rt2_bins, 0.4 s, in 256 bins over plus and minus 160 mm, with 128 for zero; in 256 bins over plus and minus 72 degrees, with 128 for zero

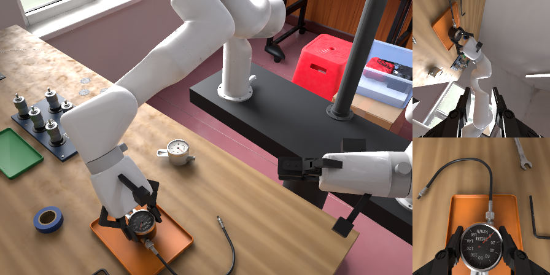R 671 -58 51, -1 59 -81, 100 1 -1, 58. L 479 162 251, 56 -82 -14, 48 18 86, 36. Camera 881 355 730, -51 -52 -69, -71 70 0

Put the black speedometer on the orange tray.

0 128 128 122 128 128 128 114 128 128 128 128 128 128 152
